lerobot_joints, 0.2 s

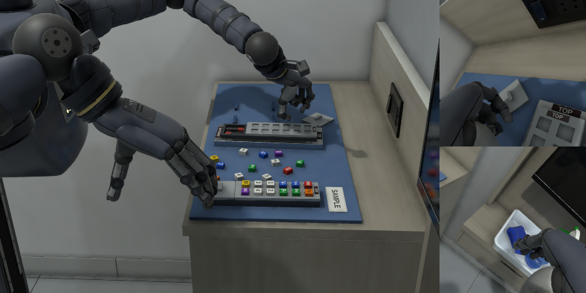R joints 102 104 -63 144 -85 87 -139, 319 -348 260, 0 0 -100, 100 0 0, 96, tips 15 -12 123, 21 106 124, 4 106 125, -13 107 122, -28 104 102. L joints 94 51 -108 105 50 -82 104, 576 307 57, 1 2 -100, -73 -68 -2, 25, tips 16 -15 111, 18 -66 108, 6 -44 74, -10 -40 67, -21 -39 60. Torso joints 611. Base. Camera 403 -959 643, -1 89 -47, 100 0 -3
{"right_j1.pos": 101.8, "right_j2.pos": 104.0, "right_j3.pos": -63.1, "right_j4.pos": 143.6, "right_j5.pos": -84.6, "right_j6.pos": 86.6, "right_j7.pos": -139.2, "right_grip.pos": 100, "right_thumb_x.pos": 15.0, "right_thumb_y.pos": -12.1, "right_thumb_z.pos": 123.1, "right_index_x.pos": 21.1, "right_index_y.pos": 105.7, "right_index_z.pos": 124.2, "right_middle_x.pos": 4.0, "right_middle_y.pos": 106.3, "right_middle_z.pos": 125.3, "right_ring_x.pos": -12.5, "right_ring_y.pos": 106.7, "right_ring_z.pos": 121.6, "right_little_x.pos": -28.1, "right_little_y.pos": 104.4, "right_little_z.pos": 102.2, "left_j1.pos": 93.8, "left_j2.pos": 51.2, "left_j3.pos": -108.4, "left_j4.pos": 104.6, "left_j5.pos": 50.1, "left_j6.pos": -81.8, "left_j7.pos": 104.4, "left_grip.pos": 26, "left_thumb_x.pos": 16.1, "left_thumb_y.pos": -14.9, "left_thumb_z.pos": 110.7, "left_index_x.pos": 17.8, "left_index_y.pos": -65.9, "left_index_z.pos": 108.1, "left_middle_x.pos": 6.0, "left_middle_y.pos": -43.8, "left_middle_z.pos": 74.3, "left_ring_x.pos": -10.2, "left_ring_y.pos": -40.2, "left_ring_z.pos": 66.6, "left_little_x.pos": -21.2, "left_little_y.pos": -39.2, "left_little_z.pos": 59.8, "t1.pos": 610.9, "forward.pos": 0.0, "left.pos": 0.0, "turn_left.pos": 0.0}

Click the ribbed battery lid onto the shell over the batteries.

{"right_j1.pos": 101.7, "right_j2.pos": 104.1, "right_j3.pos": -63.2, "right_j4.pos": 143.6, "right_j5.pos": -84.6, "right_j6.pos": 86.6, "right_j7.pos": -139.2, "right_grip.pos": 100, "right_thumb_x.pos": 14.9, "right_thumb_y.pos": -12.0, "right_thumb_z.pos": 123.1, "right_index_x.pos": 21.1, "right_index_y.pos": 105.6, "right_index_z.pos": 124.2, "right_middle_x.pos": 3.9, "right_middle_y.pos": 106.3, "right_middle_z.pos": 125.3, "right_ring_x.pos": -12.6, "right_ring_y.pos": 106.7, "right_ring_z.pos": 121.6, "right_little_x.pos": -28.2, "right_little_y.pos": 104.3, "right_little_z.pos": 102.2, "left_j1.pos": 94.0, "left_j2.pos": 55.2, "left_j3.pos": -108.5, "left_j4.pos": 104.2, "left_j5.pos": 48.6, "left_j6.pos": -72.3, "left_j7.pos": 92.2, "left_grip.pos": 17, "left_thumb_x.pos": 17.1, "left_thumb_y.pos": -23.9, "left_thumb_z.pos": 106.7, "left_index_x.pos": 18.2, "left_index_y.pos": -64.2, "left_index_z.pos": 108.0, "left_middle_x.pos": 6.0, "left_middle_y.pos": -43.8, "left_middle_z.pos": 74.3, "left_ring_x.pos": -9.9, "left_ring_y.pos": -40.5, "left_ring_z.pos": 66.3, "left_little_x.pos": -21.1, "left_little_y.pos": -39.1, "left_little_z.pos": 59.0, "t1.pos": 611.0, "forward.pos": 0.0, "left.pos": 0.0, "turn_left.pos": 0.0}
